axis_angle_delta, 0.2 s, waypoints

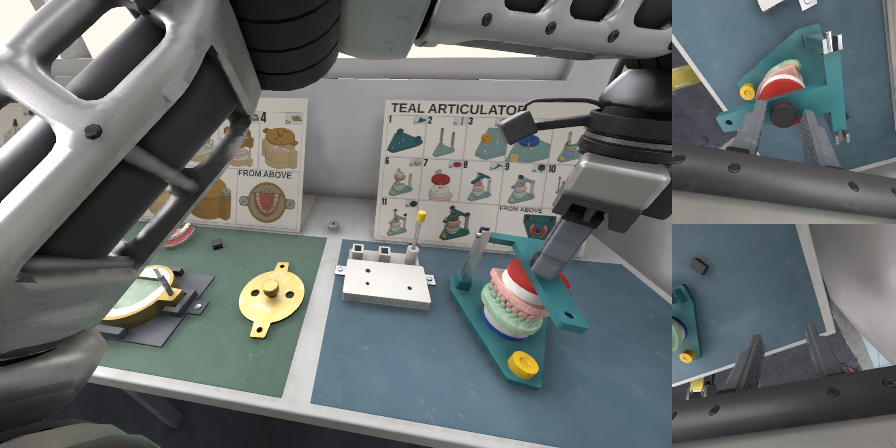R 434 -348 163, 0 0 -100, 12 -99 0, 44. L 404 -112 143, -1 0 -100, 93 -37 -1, 37. Base. Camera 121 36 326, 75 33 -57, 40 -91 0

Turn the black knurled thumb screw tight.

right position: 0.0 0.0 0.0
left position: 0.0 0.0 0.0; rotation: 0.01 -0.02 1.00 16.3; gripper: 1.8
base: 0.0 0.0 0.0
